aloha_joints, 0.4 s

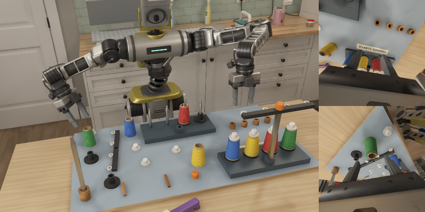R joints -21 66 39 117 95 -96 -43, 333 -388 1021, 21 37 -91, -87 50 0, 70. L joints 115 52 -109 99 -79 85 -135, 471 261 1075, 10 0 -99, 0 100 0, 56. Torso joints 449. Base. Camera 1401 -266 1652, -85 17 -50, 22 98 -4
[2.012, 0.916, -1.899, 1.734, -1.381, 1.488, -2.362, 0.51, -0.364, 1.159, 0.688, 2.040, 1.659, -1.683, -0.756, 0.64, 0.449, 0.000, 0.000, 0.000]

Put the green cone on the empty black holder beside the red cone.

[2.012, 0.915, -1.899, 1.734, -1.381, 1.487, -2.362, 0.51, -0.375, 1.141, 0.617, 2.048, 1.611, -1.618, -0.765, 0.64, 0.449, 0.000, 0.000, 0.000]
